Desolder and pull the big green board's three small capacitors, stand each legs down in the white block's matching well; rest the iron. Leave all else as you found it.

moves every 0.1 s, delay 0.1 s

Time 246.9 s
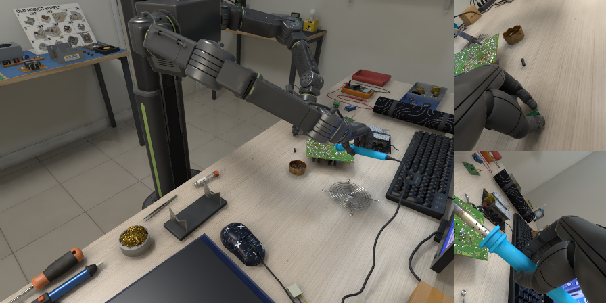C535 R588610409547588504568461563016t513523604i518551606m503551606r489550603l477547592e487549405 L562637477472596501502500600004t513473604i513448605m505463557r492465551l482466546e562562565

hold
Rt498513496r501497499 Li499499500
hold
L499500500i499498500
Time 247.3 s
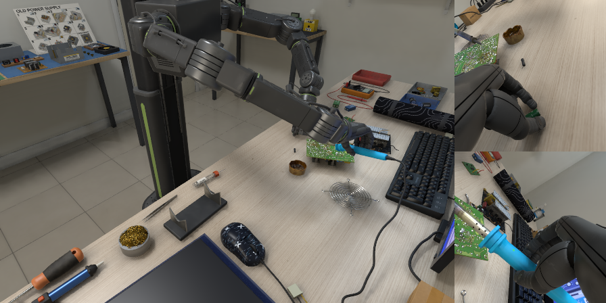C535 R588610409547588504568461563016t513523604i518551606m503551606r489550603l477547592e487549405 L562637477472596501502500600005t513474604i513448605m505463557r492465551l482466546e562562565

hold
Lt500501501
Li500499500
hold
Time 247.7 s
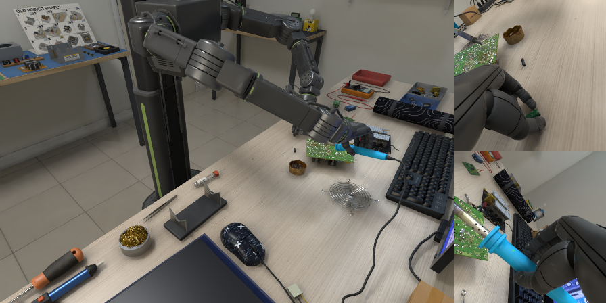C535 R588610409547588504568461563016t513523604i518551606m503551606r490550603l477547592e487549405 L562637477472596501502500600006t514474604i513446605m505463557r492465551l482466546e562562564

Li501501500
Lt499500500i500502500
L499501500500500499500
L498501500500500496500e501494498
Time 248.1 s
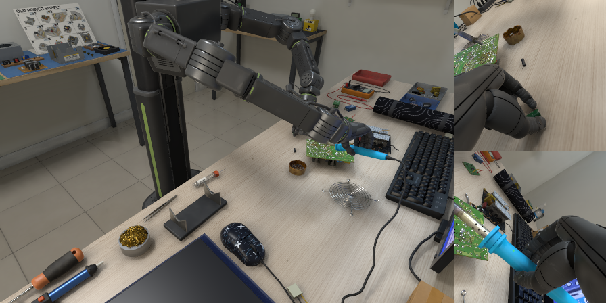C535 R588610409547588504568461563016t513523604i518551606m503551606r490550603l477547592e487549405 L562636476472596501502500600006t514474605i513447605m505463557r492465551l482466546e562562564

L498501500500500492500e503487495
L497501501500500486500t499499500
L496501501499500481500
L494501501499500478500e504475491
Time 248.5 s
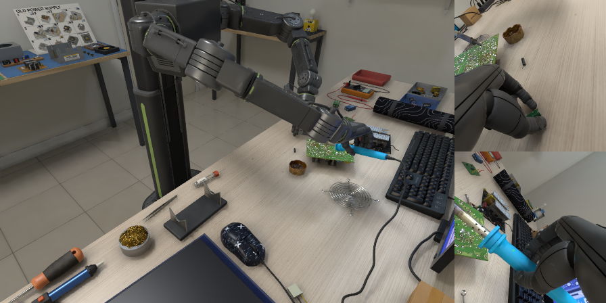C535 R588610409547588504567461563016t513523604i518551606m503551606r490550603l477547592e487549405 L562637476482598501502499600005t515474605i513448605m505463556r492465551l482466546e564555563

L493501501499501477500t497499499e501492499
L493501501499501477500e498511508
L494501501499501476500e496523511
L495502501498500475500e495527510
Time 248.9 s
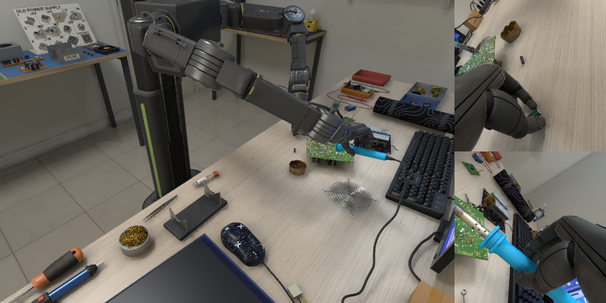C535 R588610409547588504568461562016t513523604i518551606m503551606r490550603l477547592e487549405 L561637477507600501503499600004t513473604i513448605m505463556r492465551l482466546e564555564

L495502501498500475500t500501500e494528507
L496502500498500475500t501501500
Rt499514496 L496503500499500475500
L496503500499499475500
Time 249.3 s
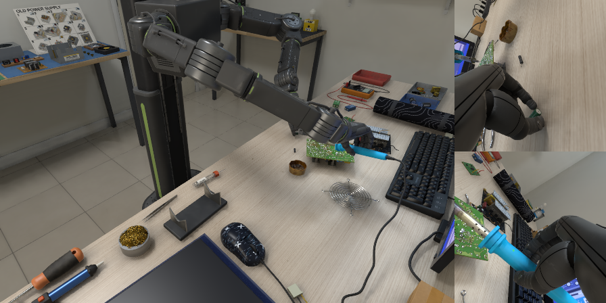C535 R588610409547588504568461562016t513523604i518551606m503551606r490550603l477547592e487549405 L561637477530595499503500600004t513473604i513448605m505463556r492465551l482466546e562561566

L496503500499499476500i500499501
L496503500499500476500t500500501
L496504500499500476500t501500501
L496504501499500475500i501498500e494520488
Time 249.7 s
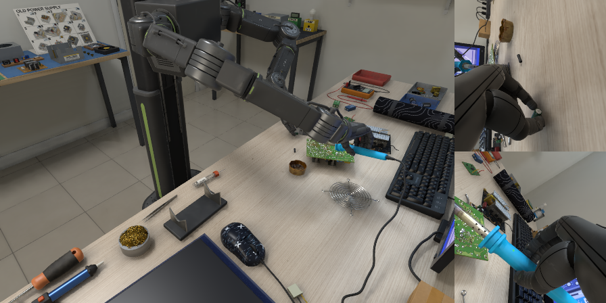C535 R588610409547588504568461563016t513523604i518551606m503551606r490550603l477547592e487549405 L561637476554584499502500600004t513473604i513449605m505463556r492465551l482466546e560569565

L496504501499500476500
L497504501500500479500i500498500
L497503501500500484500i500498500
L498502501500500490500
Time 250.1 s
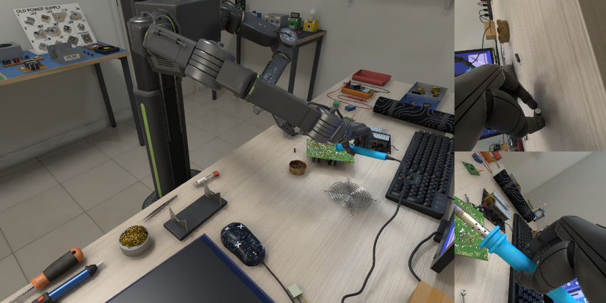C535 R588610409547588504568461563016t513523604i518551606m503551606r490550603l477547592e487549405 L560637476574567498502500600004t513473605i514448605m505463556r492465551l482466546e559575562

hold
L499501500
L499501500500500499500
Lt502501500i499499501
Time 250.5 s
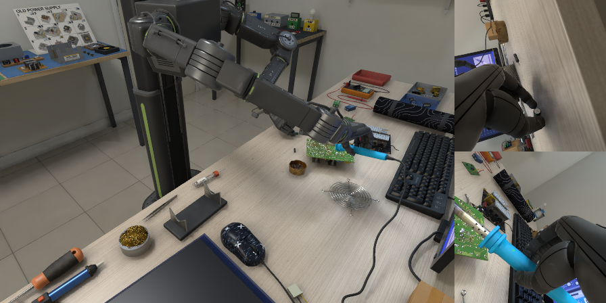C535 R588610409547588504568461563016t513523604i518551606m503551606r490550603l477547592e487549405 L560637476579561498502500600005t513473605i514448605m505463556r492465551l482466546e558577561

hold
hold
L501501501500498500500
L501501501500496500500t501497500i500503500m500500506r500501505l500501504
